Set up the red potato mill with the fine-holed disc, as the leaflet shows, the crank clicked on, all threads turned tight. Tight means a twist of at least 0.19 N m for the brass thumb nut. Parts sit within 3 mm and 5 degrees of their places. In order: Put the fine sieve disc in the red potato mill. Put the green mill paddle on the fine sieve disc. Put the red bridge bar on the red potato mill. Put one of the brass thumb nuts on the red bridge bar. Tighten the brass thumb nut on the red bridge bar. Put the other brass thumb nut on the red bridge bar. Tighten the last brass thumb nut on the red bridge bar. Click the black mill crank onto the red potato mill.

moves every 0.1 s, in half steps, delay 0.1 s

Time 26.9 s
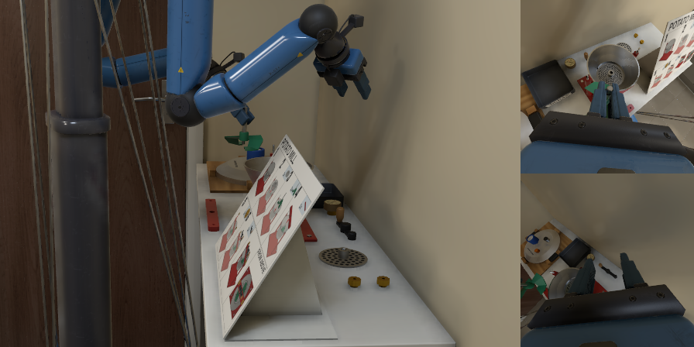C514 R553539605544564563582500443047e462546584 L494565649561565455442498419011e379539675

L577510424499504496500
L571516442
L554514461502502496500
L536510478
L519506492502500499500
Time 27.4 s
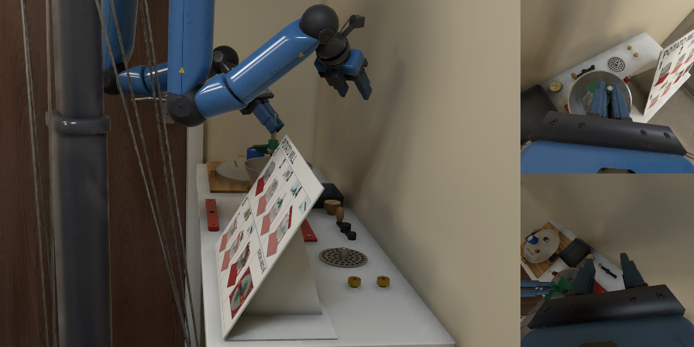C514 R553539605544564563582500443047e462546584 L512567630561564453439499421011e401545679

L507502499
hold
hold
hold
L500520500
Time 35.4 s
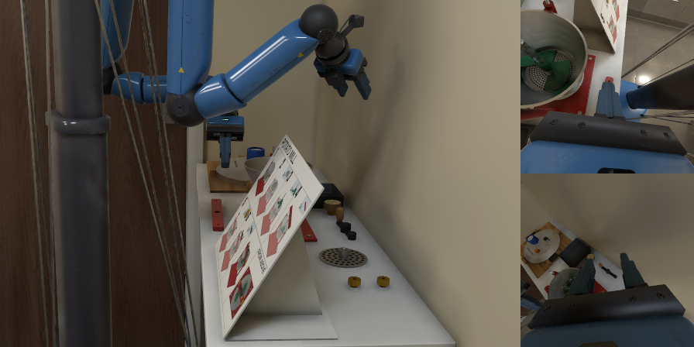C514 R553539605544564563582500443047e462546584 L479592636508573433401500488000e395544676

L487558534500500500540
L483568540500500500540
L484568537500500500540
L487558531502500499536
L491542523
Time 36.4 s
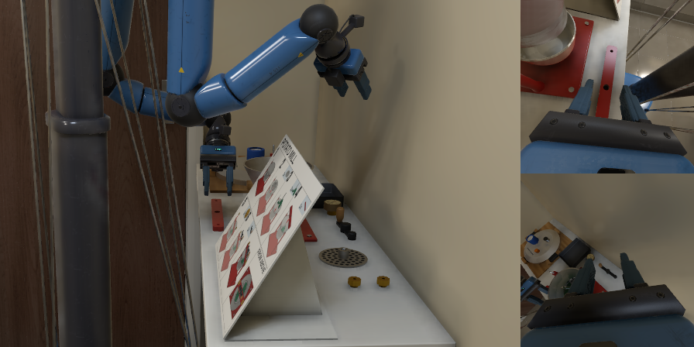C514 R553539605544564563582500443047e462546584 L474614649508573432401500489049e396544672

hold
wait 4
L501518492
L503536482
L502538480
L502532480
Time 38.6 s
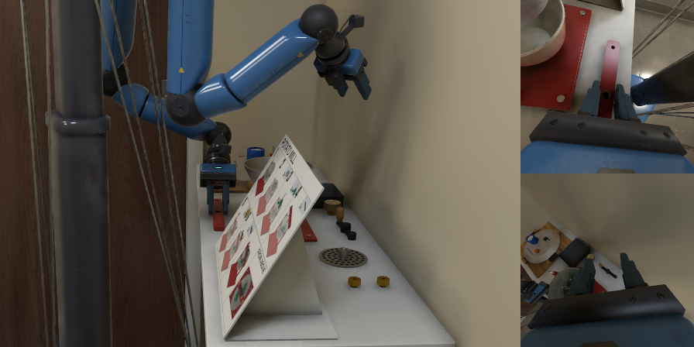C514 R553539605544564563582500443047e462546584 L475625643508573432401500489028e400545674

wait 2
L500474500
L500446497
L501418492
L506398485
L509388480
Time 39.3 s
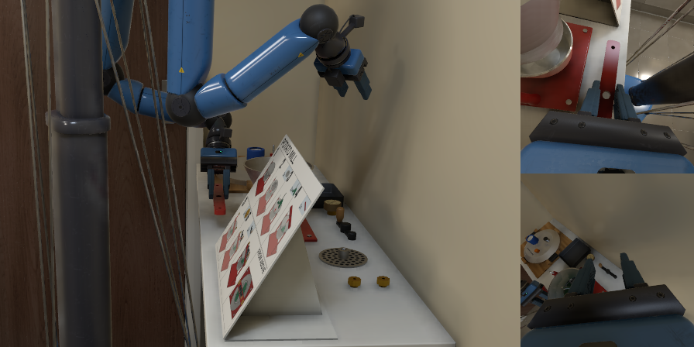C514 R553539605544564563582500443047e462546584 L475611641508574433401500488028e396544674

L514388476
L530390473
L547398472
L568416470
L586436469
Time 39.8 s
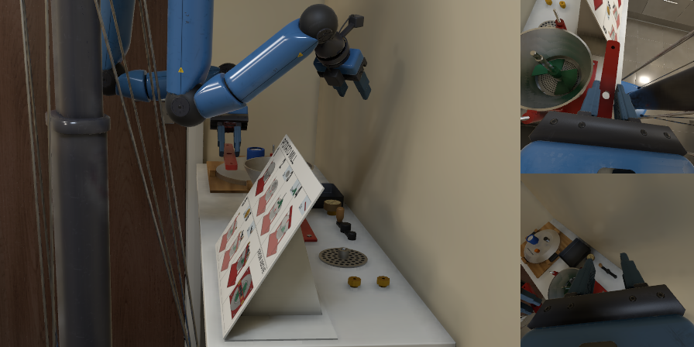C514 R553539605544564563582500443047e462546584 L484582634508574433401500488028e398544676

L587456470499498498500
L578472475
L559482483500498500500
L538488490500498500500
L517494496
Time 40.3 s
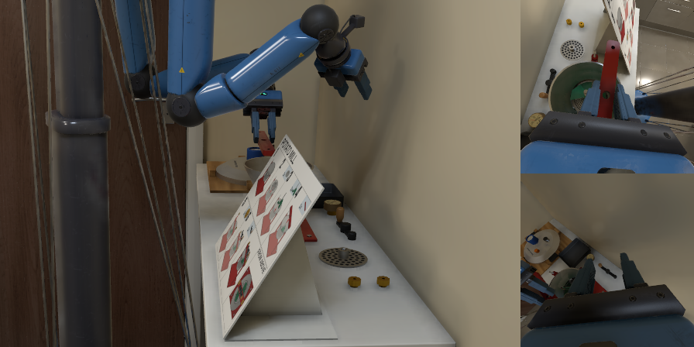C514 R553539605544564563582500443047e462546584 L504573628508573433401500487028e420546675

L506496501
hold
L500500500
hold
hold
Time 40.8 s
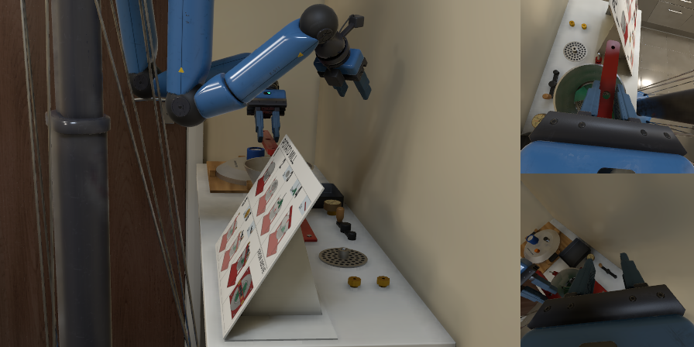C514 R553539605544564563582500443047e462546584 L506573628509573432401500487028e422545675

L518500500
L535502502
L534508503
L523514502
L513516500
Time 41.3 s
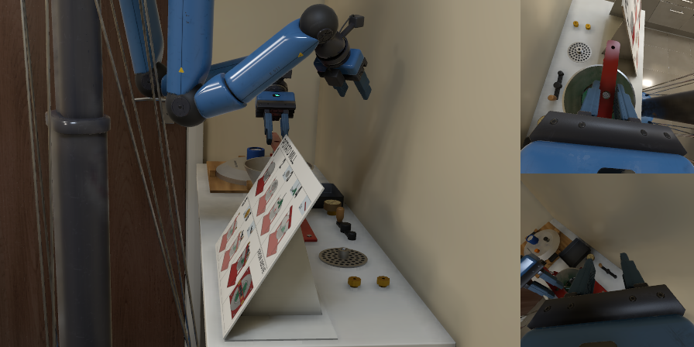C514 R553539605544564563582500443047e462546584 L512574628509573432401500487028e428545674

L503518500
L498518501
L498518501
L500518500
L500518500
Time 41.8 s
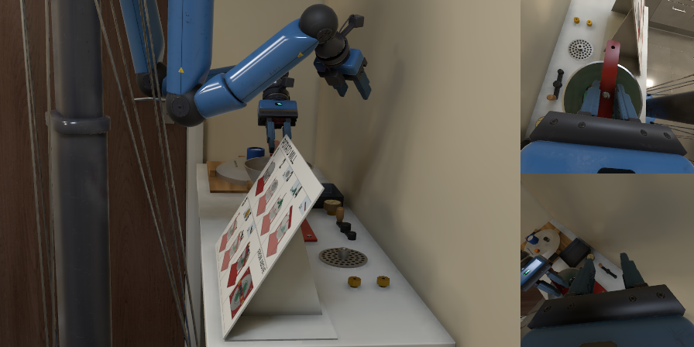C514 R553539605544564563582500443047e462546584 L513579628509573432401500487028e428544674

L499518498
L500516500
L498510501
hold
hold
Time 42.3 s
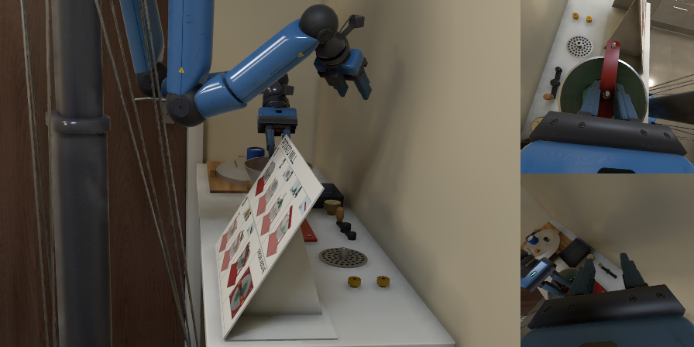C514 R553539605544564563582500443047e462546584 L513584628509573432401500487028e428545674

hold
L500500500500500500521
hold
hold
hold
hold
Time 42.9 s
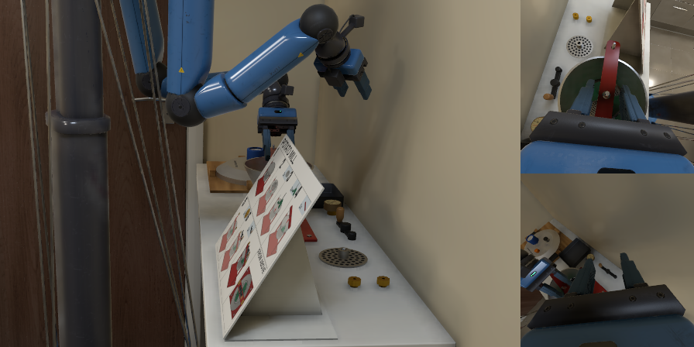C514 R553539605544564563582500443047e462546584 L513584628509573432401500487049e428545674

hold
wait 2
L499476498
L498454501500500500497
L498452517500492500500
L496462539498482501500
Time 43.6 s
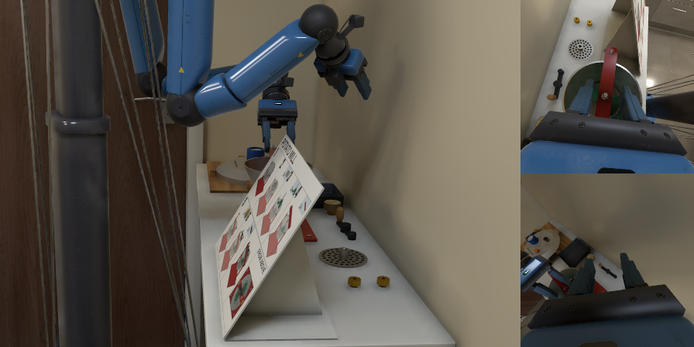C514 R553539605544564563582500443047e462546584 L513577629510573433401500486049e428545674

L496478573498466501500
L496492602498454501500
L494502616498448501500
L496510622497444500500
L498516623499444498500
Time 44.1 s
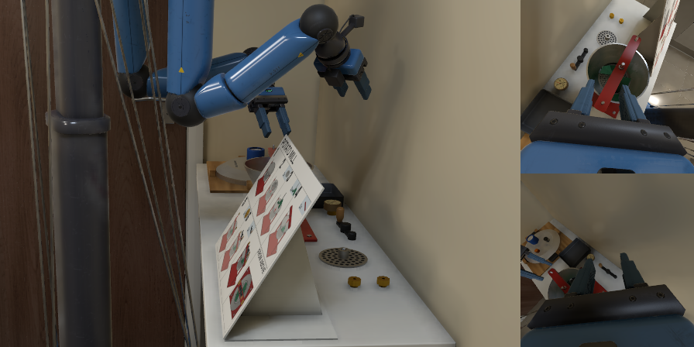C514 R553539605544564563582500443047e462546584 L511574653534572440414498450046e416546676

L499518625502444499500
L502518625502444499497
L502522625502444499500
L500524627502444499500
L498524623502444499500
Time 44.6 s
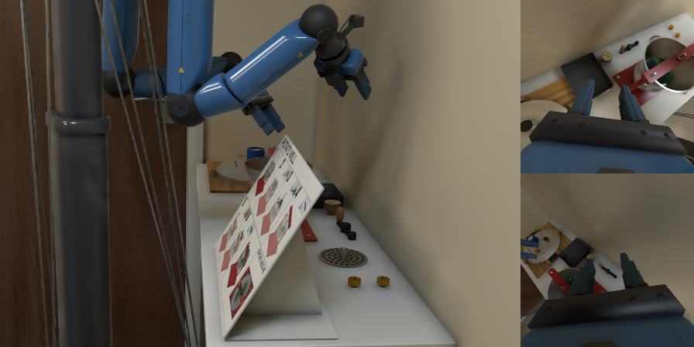C514 R553539605544564563582500443047e462546584 L511579687561571465451499413046e405545672

L497522613502450499500
L498520595502458499500
L499516571502468499500
L500510547502478499500
L499504524
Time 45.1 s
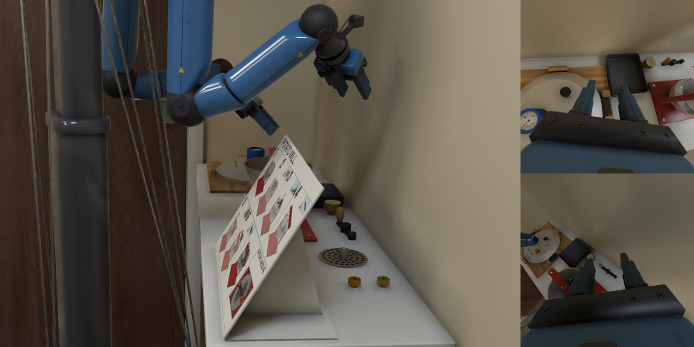C514 R553539605544564563582500443047e462546584 L510583713571570491487499401043e405545670

hold
L501500502
hold
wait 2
B500500498
B500500493
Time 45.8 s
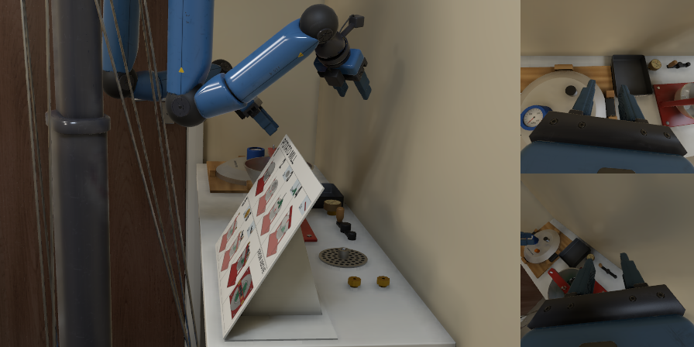C514 R553539605544564563582500443047e462546584 L510584715571570493490500401043e406545670

B500501485
B500501476
B500501469
B501501462
B501502455
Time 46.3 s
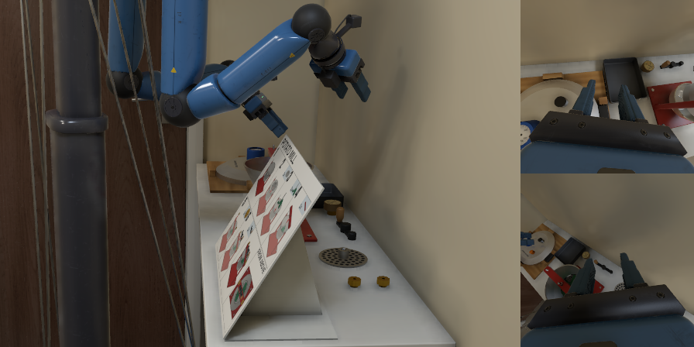C514 R551539595549564559577500437047e460546582 L518584708570570487482500402043e409545671

B501502448
B500502442
B501502437
B501503432
B501503427
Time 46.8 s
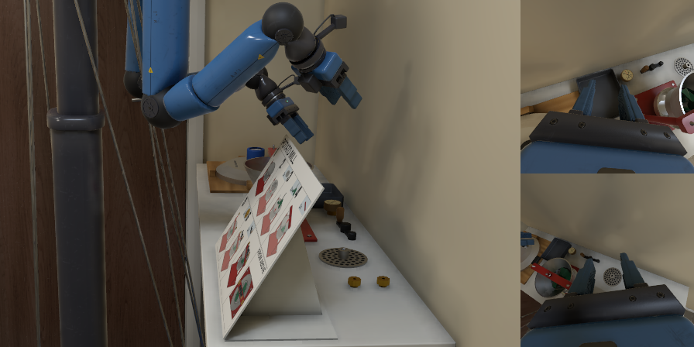C514 R543539569561564547562500421047e451546576 L535584686565570472461500408043e420545674

B500503424
B501503422
B501503420
B501503419
B501503419
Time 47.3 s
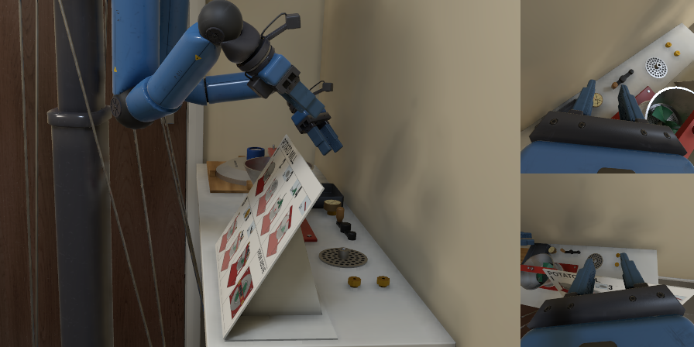C514 R522539537572564527535500406047e437546572 L549584652554570454435500424043e436545674

B501503419
B501503421
B501503423
B501503426
B501503430
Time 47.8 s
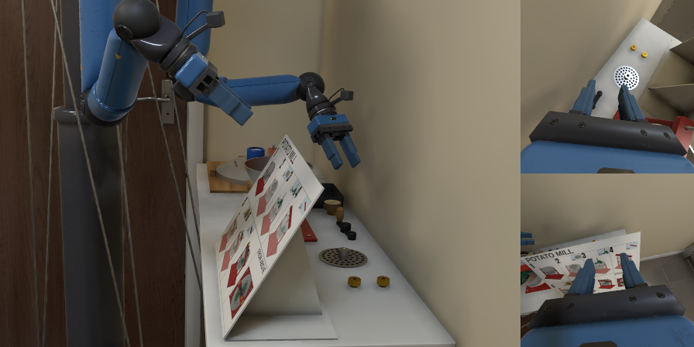C514 R493539513577564504505500400047e422546571 L553584614538570440415500447043e452545670

B501502434
B501502439
B500502445
B500502451
B501502457
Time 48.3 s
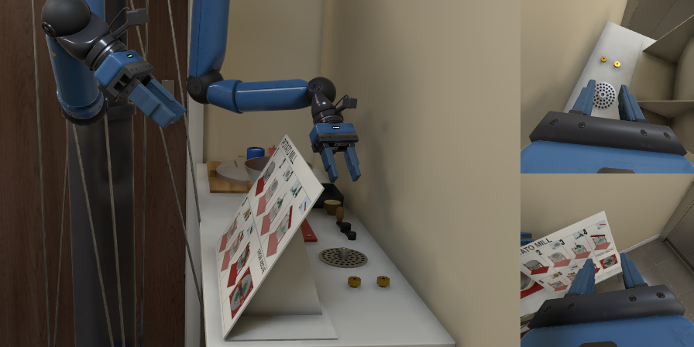C514 R465539501576564486482500402047e410546574 L548584584522570433405500469043e463545662

B501501465
B500501473
L500500500 B500501480
B500501488
hold
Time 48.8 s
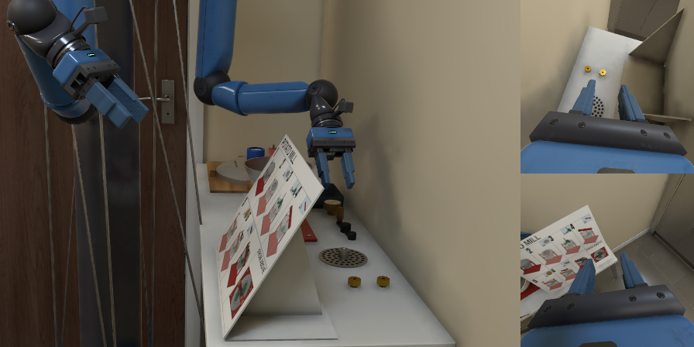C514 R452539498574564478471500404047e404546577 L543584571515570430402500479043e468545658

hold
hold
hold
L501502497
L513516488503502501500
L528534478507504501500
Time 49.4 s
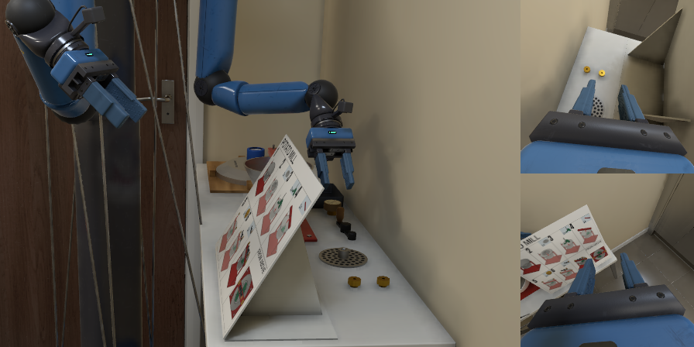C514 R451539498573564477471500404047e404546577 L543584571514570430402500480043e469545657

L544554465510504503500
L557568454512504502500
L564574451512506502500
L562572451512506504500
L552564458512504502500
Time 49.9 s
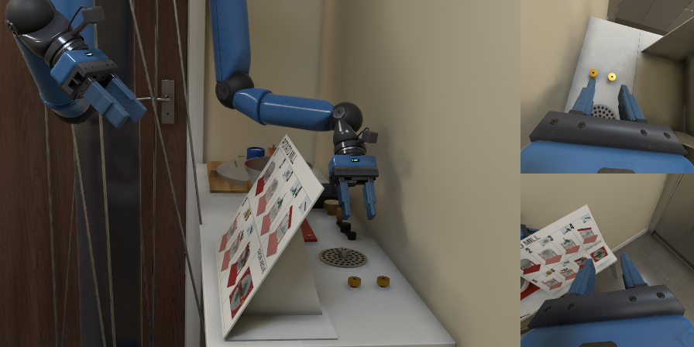C514 R451539498573564477471500404047e404546577 L556600561510576436401499484043e486545645

L540552465511504500500
L528538474508502499500
L517524483506500498500
L508512493
hold
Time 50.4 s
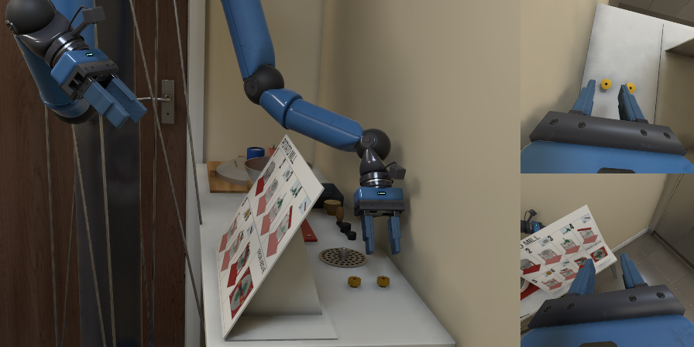C514 R452539498573564477471500404047e404546577 L566613552507582443401500487043e502540632

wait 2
L500500500
hold
L499502498
L500520489
L501538480
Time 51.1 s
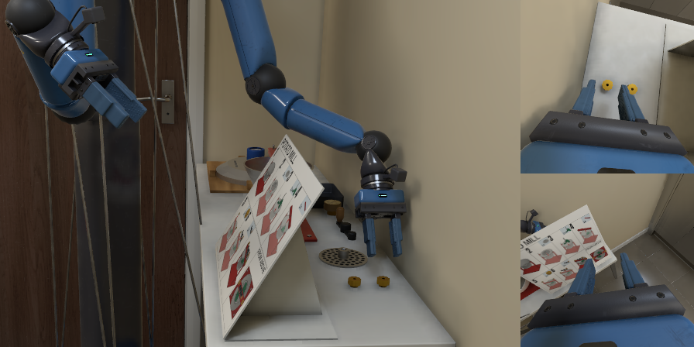C514 R451539498573564477471500404047e404546577 L566614551508582443401500487043e502540632

L503542480503498501500
L503538481
L502530484500500500500
L500522489
L499510496
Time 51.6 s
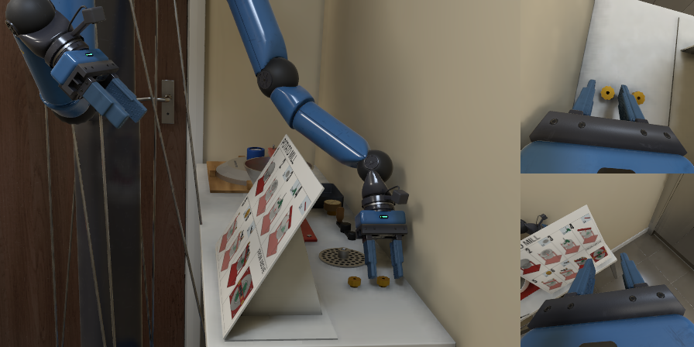C514 R452539497573564477471500404047e404546577 L567624546507582444401500486043e510534624

L498502501
hold
L501500502500500500460
L502500499500500500460
L502500499500500500460
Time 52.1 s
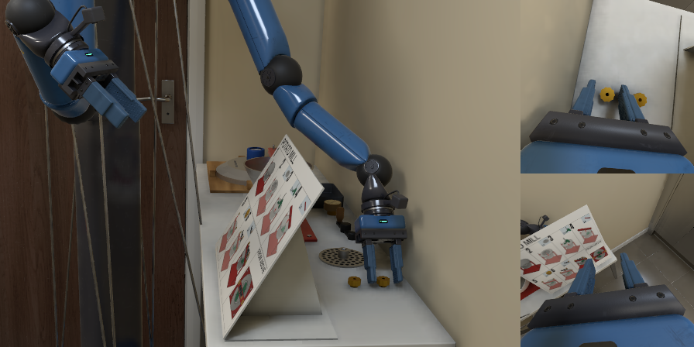C514 R451539498574564477471500404047e404546577 L567625546507582444401500486043e511533622

L500498500500500500466
hold
hold
hold
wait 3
L500482500
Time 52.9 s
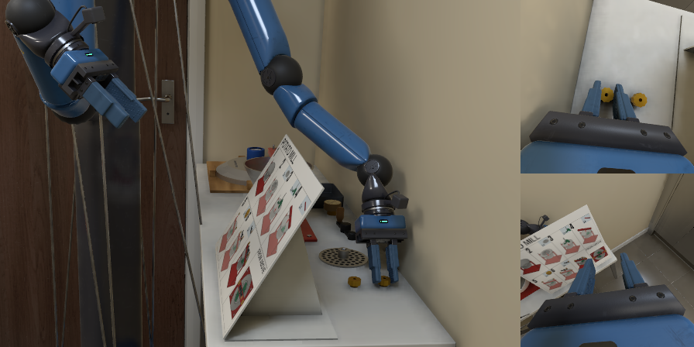C514 R451539498573564477471500404047e404546577 L567625546507582444401500486025e511533622

L497462503
L487450520498498501500
L475444540496496501500
L464440560496494501500
L457438571496490501500
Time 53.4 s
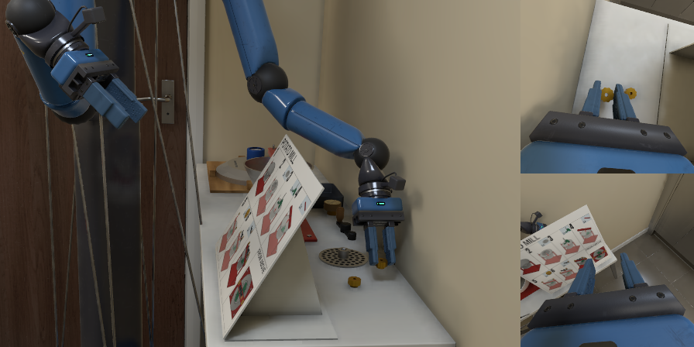C514 R452539497573564478471500404047e404546577 L564615550508582443401499485025e501540631

L454436579498488501500
L454434583498488501500
L454430583500486500500
L453428581503484501500
L451426582504482500500
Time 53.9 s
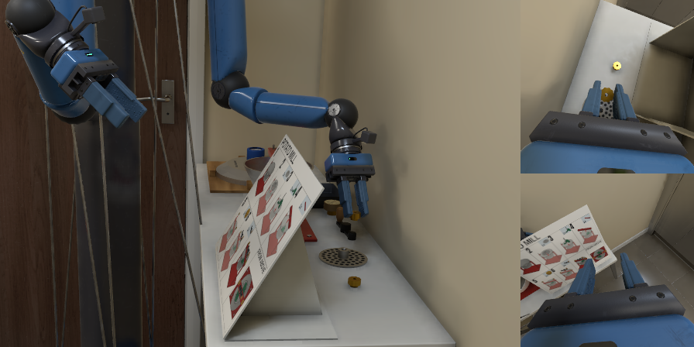C514 R452539498574564478471500404047e404546577 L552597572514581443404499474025e478546651

L448428579506482498500
L441434578506480498500
L431440575506480498500
L419452573504480499500
L414468569502482499500
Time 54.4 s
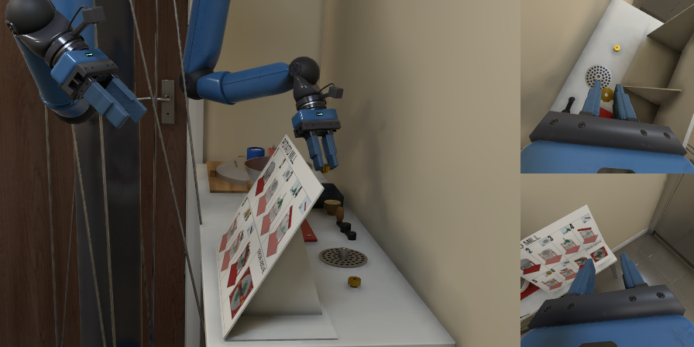C514 R452539498574564477471500404047e404546577 L536578593526583450410502457025e455542666

L417486561500484500500
L426500553496488501500
L445508539496492501500
L465510525496496501500
L481508512499498503500
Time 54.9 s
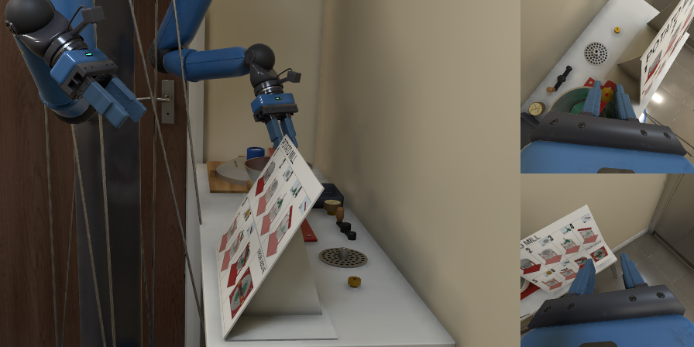C514 R451539498574564477471500404047e404546577 L516574609532583454417501445025e434528685

hold
L498502501500500500500
hold
hold
L505500491
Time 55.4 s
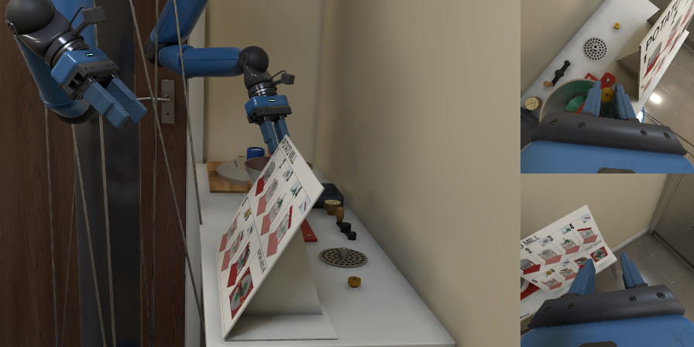C514 R452539498573564477471500404047e404546577 L513575611532582453417500444025e431525687

L512502482
L513506480
L513506480
L513504480
L510506483
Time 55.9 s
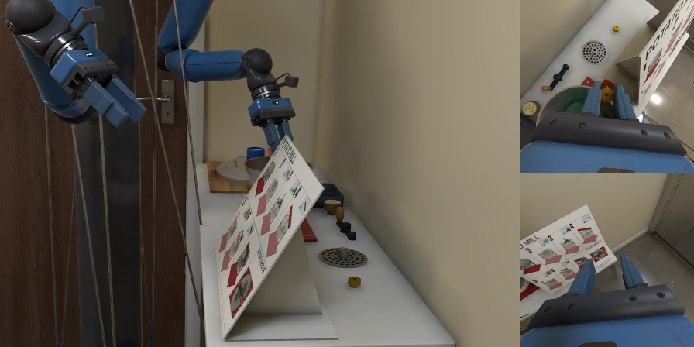C514 R452539498573564477471500404047e404546577 L516577606532582453417500444025e437529687

L505510491
L501512497
L500512500
L500512500
L500508500
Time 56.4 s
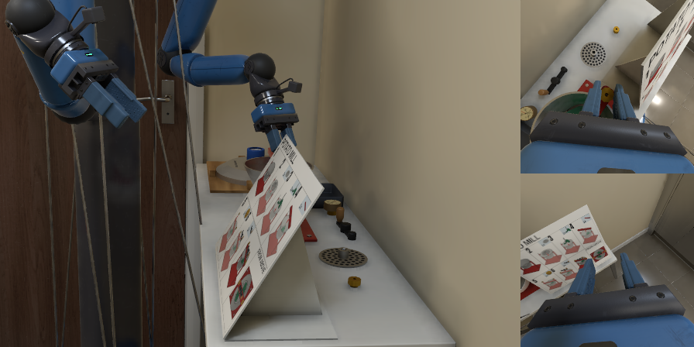C514 R451539498574564477471500404047e404546577 L517579604532583453417500444025e440531686

hold
hold
L501500502500500500510
L501500502499500498509
hold
hold
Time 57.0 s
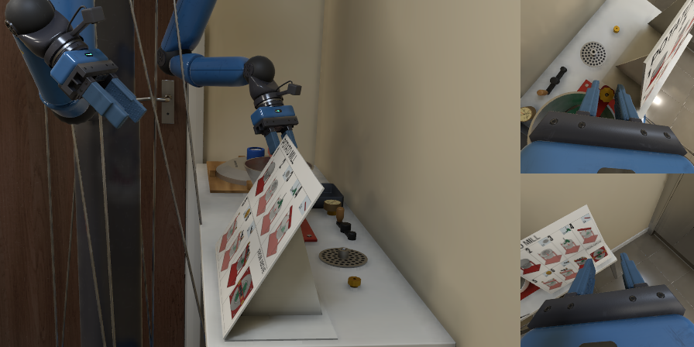C514 R451539498574564477471500404047e404546577 L517580604532582453417500444035e440531686

L500500500506500504500
L498502501515502511500
L498502501527506519500
L500504504541506527500
L500504506546506529500
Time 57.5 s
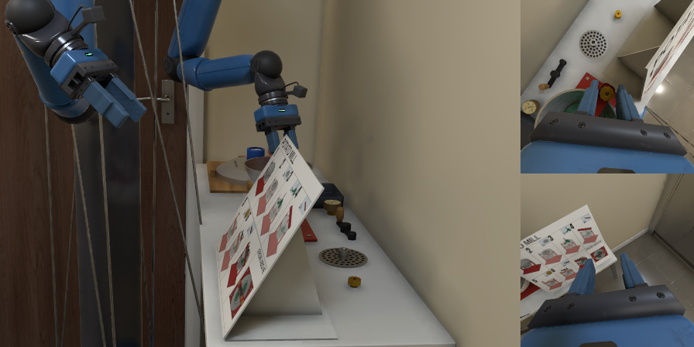C514 R451539498574564477471500404047e404546577 L517581605522591466416500446034e446535682

L498502505545508527500
L496498506539506523500
L496498506528504517500
L497498503517502510485
hold
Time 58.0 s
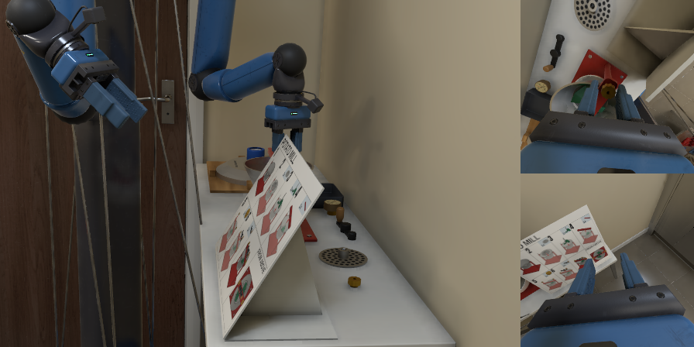C514 R452539497573564477471500404047e404546577 L516581606501600498413500450034e464544666

hold
hold
hold
hold
hold
L503500501502500499493
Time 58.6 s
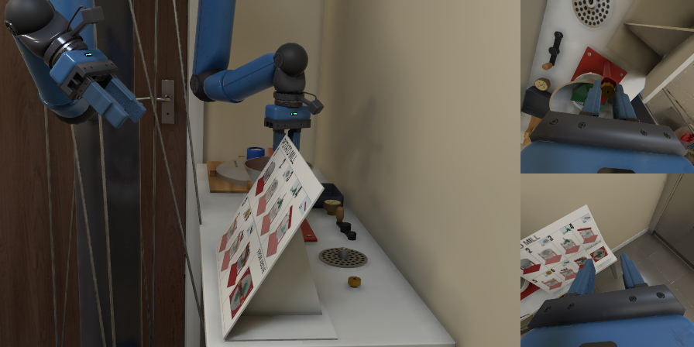C514 R451539497574564477471500404047e404546577 L516581606500600500413499451025e466544664

L503500501502500499504
hold
L503500503499500498500
hold
hold
